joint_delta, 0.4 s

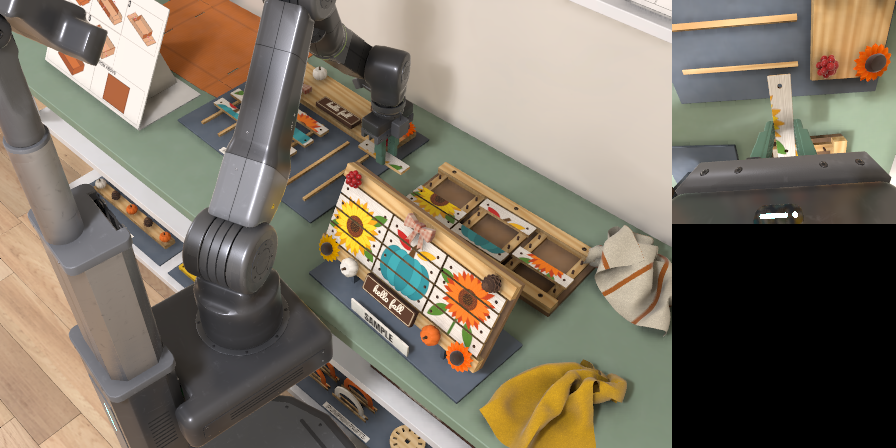R joints -27 48 86 0 46 110, 543 176 86, 0 -1 -100, 99 13 0, 27. Torso joints 494. Base. Camera -300 -776 1229, 40 55 -73, 79 -61 -2

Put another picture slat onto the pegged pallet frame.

R603532433493535397473
